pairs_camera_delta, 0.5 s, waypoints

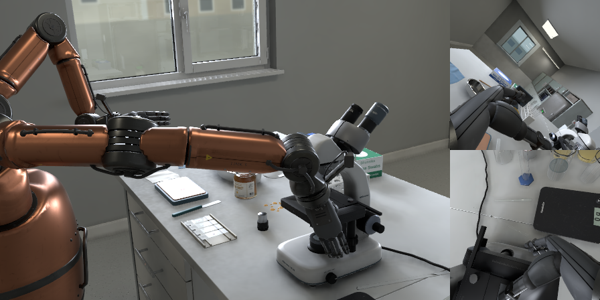R 232 161 965, 37 29 88, 18 91 -38, 81, tips 13 -13 102, 18 89 104, 3 90 105, -11 90 102. L -210 -95 1369, 71 7 -70, -70 16 -70, 81, tips 13 10 103, 18 -89 104, 3 -89 105, -11 -90 102. Camera 573, -5 -95 -30

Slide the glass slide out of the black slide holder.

R: position x=-20 y=+7 z=-3 rotation rx=-0.7 ry=+12.8 rz=+3.9 grip=-6 thumb thumb_x=-4 thumb_y=+11 thumb_z=+3 | L: position x=+1 y=+0 z=+0
